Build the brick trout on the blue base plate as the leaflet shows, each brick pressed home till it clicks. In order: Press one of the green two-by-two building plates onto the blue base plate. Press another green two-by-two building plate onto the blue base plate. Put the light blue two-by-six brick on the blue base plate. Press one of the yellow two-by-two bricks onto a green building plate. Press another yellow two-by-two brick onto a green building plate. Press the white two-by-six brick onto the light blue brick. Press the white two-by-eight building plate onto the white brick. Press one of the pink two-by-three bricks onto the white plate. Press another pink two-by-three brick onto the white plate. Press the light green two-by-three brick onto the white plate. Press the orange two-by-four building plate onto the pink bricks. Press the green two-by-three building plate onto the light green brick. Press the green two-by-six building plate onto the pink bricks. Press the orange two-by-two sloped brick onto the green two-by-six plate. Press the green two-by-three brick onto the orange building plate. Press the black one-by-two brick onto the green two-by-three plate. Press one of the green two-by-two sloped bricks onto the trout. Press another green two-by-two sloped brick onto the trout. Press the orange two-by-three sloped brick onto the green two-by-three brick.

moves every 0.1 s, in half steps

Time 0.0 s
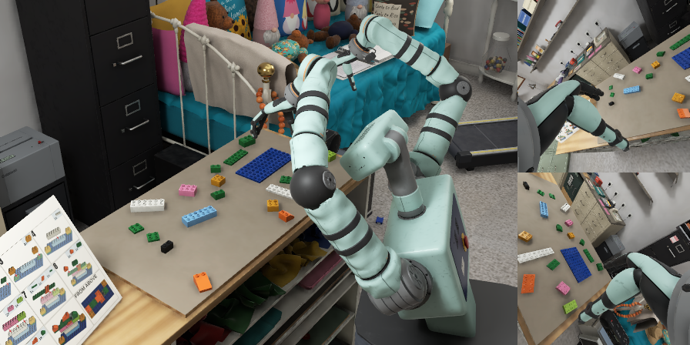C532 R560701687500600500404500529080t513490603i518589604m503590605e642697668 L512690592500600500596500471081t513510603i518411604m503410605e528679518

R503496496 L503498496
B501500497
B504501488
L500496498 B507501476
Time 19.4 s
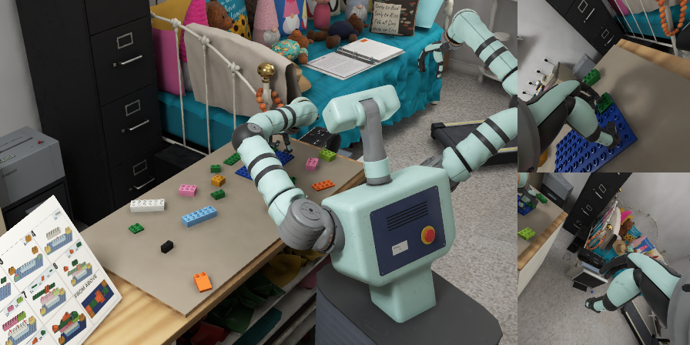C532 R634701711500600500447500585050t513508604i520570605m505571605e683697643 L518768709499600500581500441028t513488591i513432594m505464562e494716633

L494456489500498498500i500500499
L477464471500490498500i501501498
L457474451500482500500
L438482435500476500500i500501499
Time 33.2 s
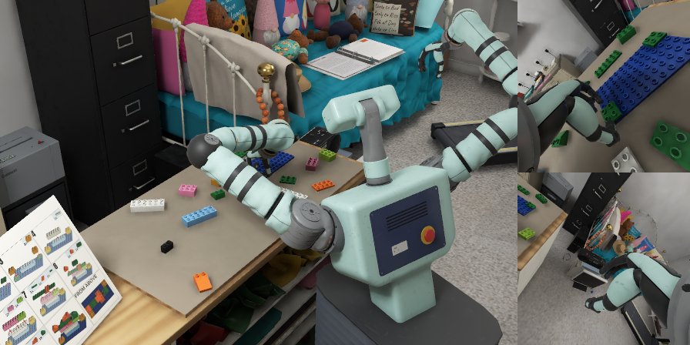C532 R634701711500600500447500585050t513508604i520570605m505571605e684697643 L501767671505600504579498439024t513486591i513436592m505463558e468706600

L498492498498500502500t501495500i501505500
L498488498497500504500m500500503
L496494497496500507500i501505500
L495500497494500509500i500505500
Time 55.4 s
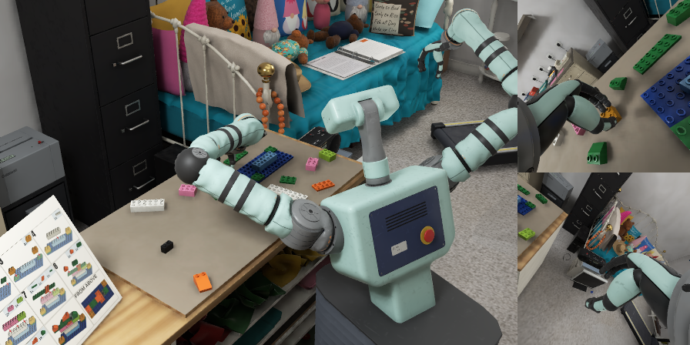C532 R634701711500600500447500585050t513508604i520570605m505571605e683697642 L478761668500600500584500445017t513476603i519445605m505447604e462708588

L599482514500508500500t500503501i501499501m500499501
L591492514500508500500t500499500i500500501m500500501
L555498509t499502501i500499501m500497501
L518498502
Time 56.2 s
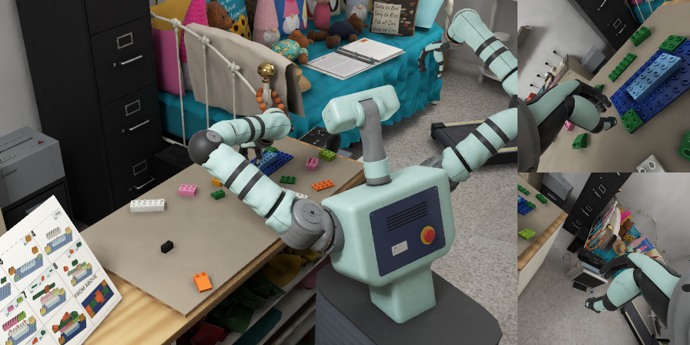C532 R634701711500600500447500585050t513508604i520570605m505571605e683697643 L495758671500600500581500441020t512477604i520444605m505444605e469702597

L462496488500496500500t500515500i500485500m500485500
L450496486500496500500
L436500485500494500500t500507500
L428502484500492500500
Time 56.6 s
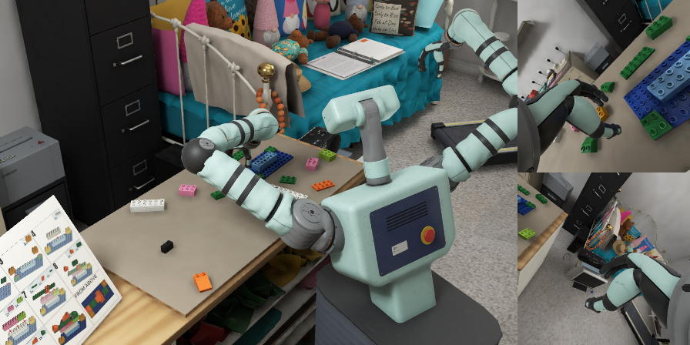C532 R634701711500600500447500585050t513508604i520570605m505571605e683697643 L484758668500600500583500444048t512491604i520430605m505430605e464705591

L436504485500494500500
L447506488500496500500
L463506491
L477502491500498502500
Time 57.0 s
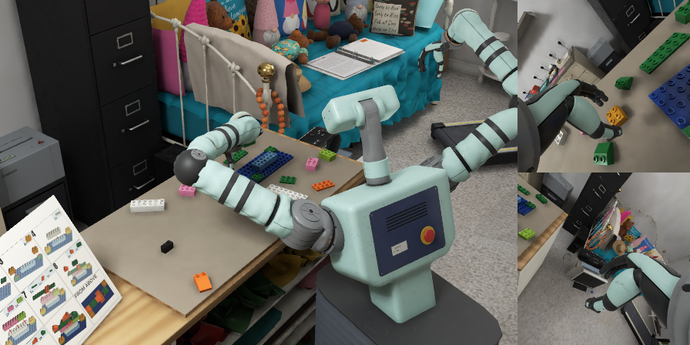C532 R634701711500600500447500585050t513508604i520570605m505571605e683697643 L472760666501600500585499447050t512492604i520430605m505430605e461709585

L489500494
hold
hold
hold
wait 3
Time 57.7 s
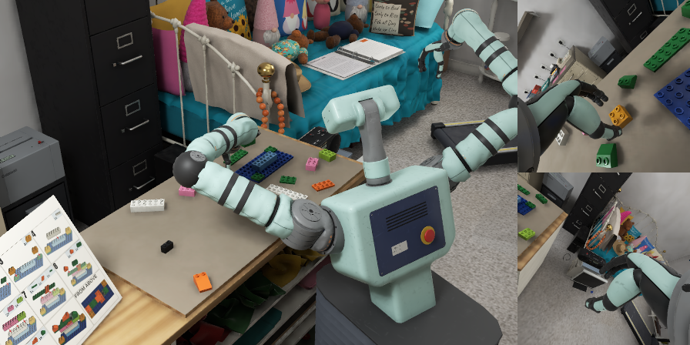C532 R634701711500600500447500585050t513508604i520570605m505571605e683697643 L471760666500600500585500448050t512492604i520430605m505430605e460709584

L502508500502498500500t500493500i500505500m500505500
L502520502502496498500t500488500i500511500m500511500
L502526500t500487500i500512500m500512500
L500524498t500489500i500511500m500511500
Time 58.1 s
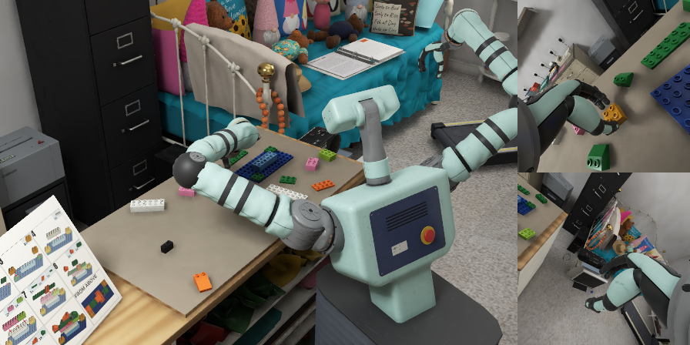C532 R634701711500600500447500585050t513508604i520570605m505571605e683697643 L471765666501600501586500449029t512481604i520440605m505440605e460711586

L501516496t500498500i500502500m500501500
L500508498t501494499i500502499m500501499
L500506498t501492498m500502499
Lt501490498i499506499m500505499
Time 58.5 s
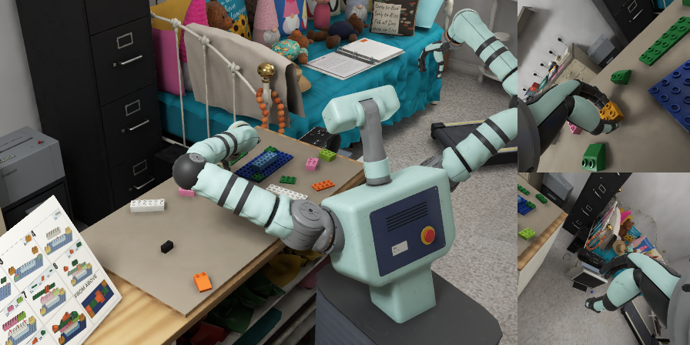C532 R634701711500600500447500585050t513508604i520570605m505571605e683697643 L471767666500600501586500449028t513481604i520441605m506441605e460712586

Lt501489498m500506499
Lt501488498i499506499
Lt501487497i499507498
Lt501486497m499506498
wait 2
L500482498
L505466503
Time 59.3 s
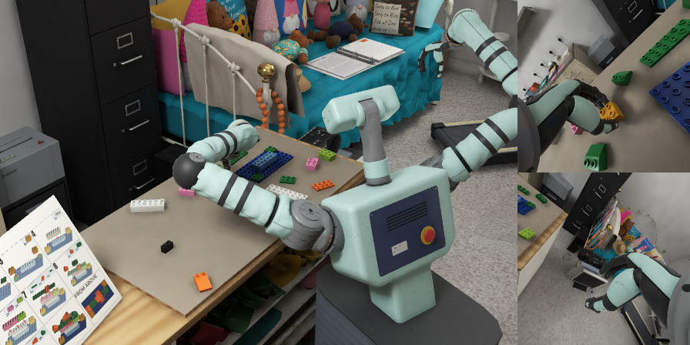C532 R634701711500600500447500585050t513508604i520570605m505571605e683697643 L471766666501600501586500449027t512481604i519441605m505441605e460711586

L520462520
L537466540500502502500
L553466560500504502500
L563468572500506500500
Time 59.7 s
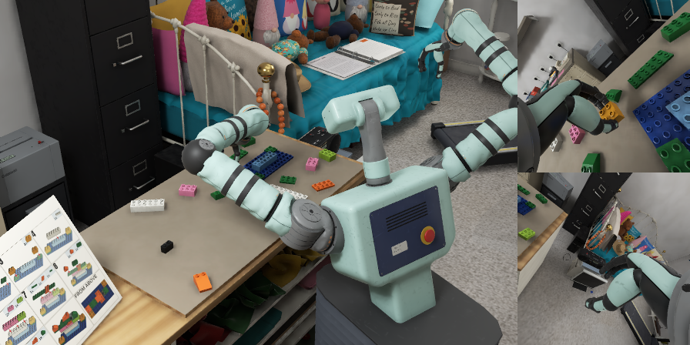C532 R634701711500600500447500585050t513508604i520570605m505571605e683697643 L480758677500600500585500447027t512481604i519441605m505441605e465707595

L567472574
L567478574502504500500
L568486577502506500500
L568492577502506500500
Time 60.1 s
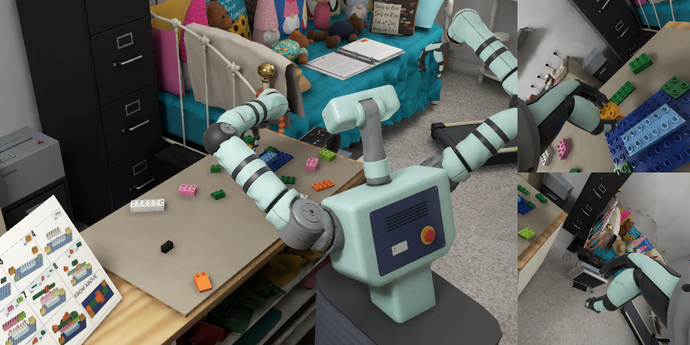C532 R634701711500600500447500585050t513508604i520570605m505571605e683697642 L495754695500600499583500444027t512481604i519441605m505441605e477705613

L566500576502506498500
L565506574504506499500
L557514562504506501500
L544522547
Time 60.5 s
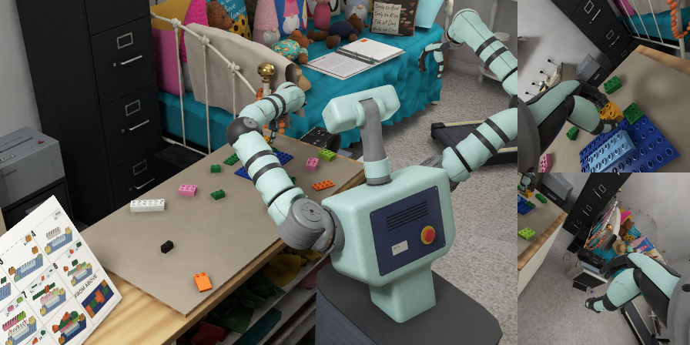C532 R634701711500600500447500585050t513508604i520570605m505571605e683697642 L508756709500600500581500441027t512481604i519441605m505441605e491709628

L525524527
L512520513
L504510503
hold
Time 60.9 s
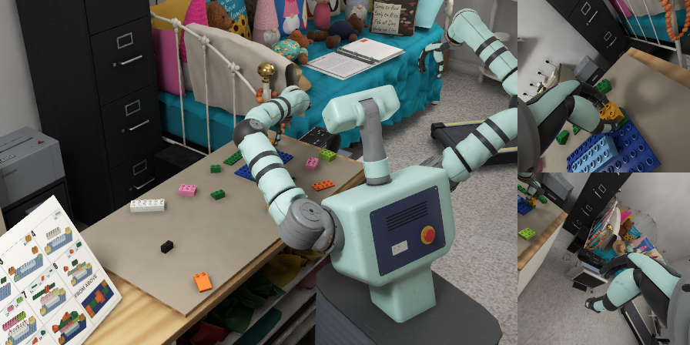C532 R634701711500600500447500585050t513508604i520570605m505571605e683697642 L512761713500600500581500441027t512481604i519441605m505441605e495712632

L498498498
hold
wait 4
L499496496
L497496493
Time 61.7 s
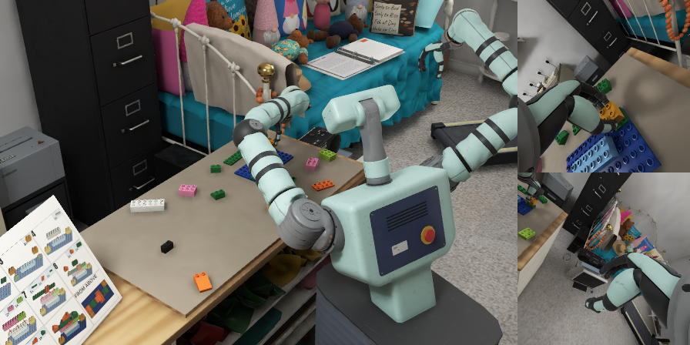C532 R634701711500600500447500585050t513508604i520570605m505571605e683697642 L511761713500600501581500441027t512481604i519441605m505441605e495712632

hold
hold
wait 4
L503502496498502498500
L505506497498504498500
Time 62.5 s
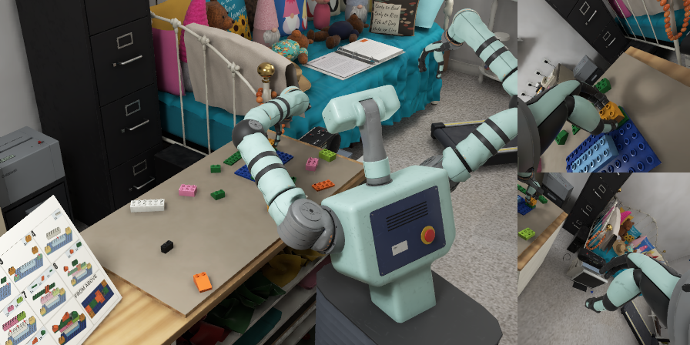C532 R634701711500600500447500585050t513508604i520570605m505571605e683697642 L512762713501600500580499440027t512481604i519441605m505441605e495713632

L502506498
L498504498
L496502497
L496500497
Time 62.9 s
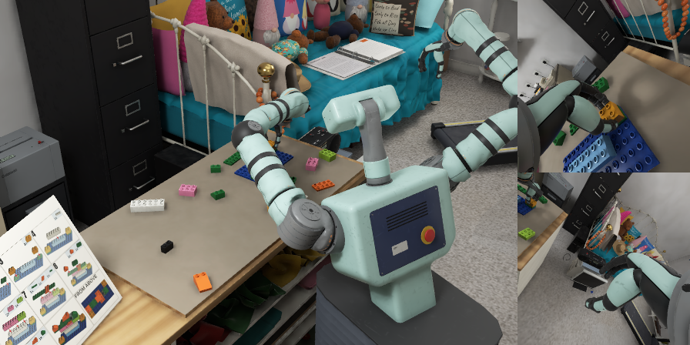C532 R634701711500600500447500585050t513508604i520570605m505571605e683697642 L512763713501600500580499439027t512481604i519441605m505441605e494714632

hold
L501500496
hold
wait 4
Lt501477493i499511498m500510497
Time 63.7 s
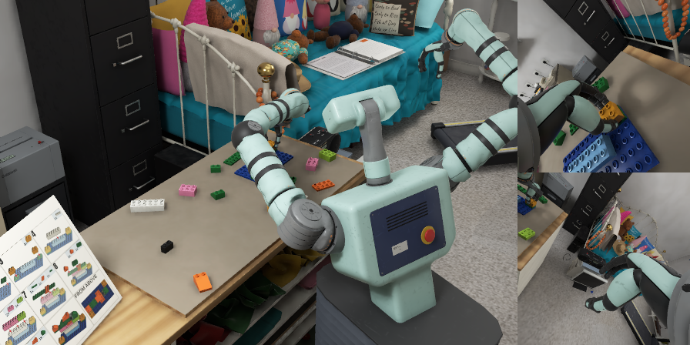C532 R634701711500600500447500585050t513508604i520570605m505571605e683697642 L512763713501600500580499440027t512481604i519441605m505441605e494714632

Lt503467486i499516496m500516494
L500504498t503466485i499517495
L500508498m499517493
L500514498i498518494
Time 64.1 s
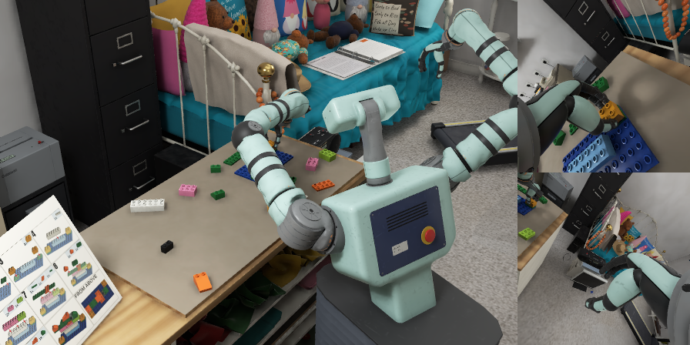C532 R634701711500600500447500585050t513508604i520570605m505571605e683697642 L512763713501600500580499440025t512479604i521441605m506441605e494714632

L500518498
L498516498
hold
hold
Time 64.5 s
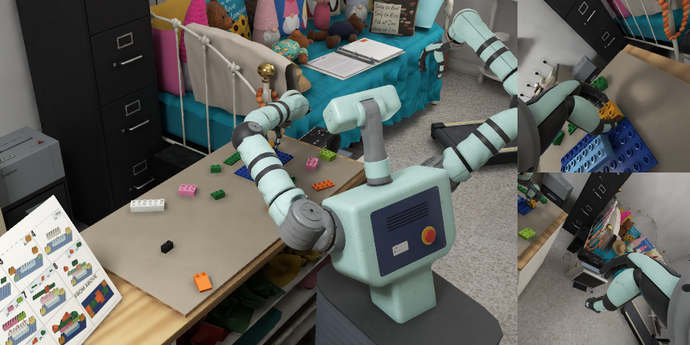C532 R634701711500600500447500585050t513508604i520570605m505571605e683697643 L512764713501600500580500440025t512480604i521442605m505442604e494714632

L500514498
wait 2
Re505510517
Re514528542
Re515540558
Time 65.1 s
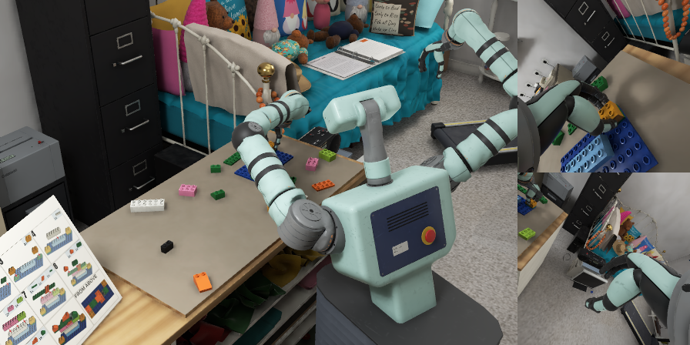C532 R634701711500600500447500585050t513508604i520571605m505571605e685700647 L512764713501600501580500440025t512480604i521442605m505442604e494714633

Re510544563
Re504542562
Re500538561
Re495536558
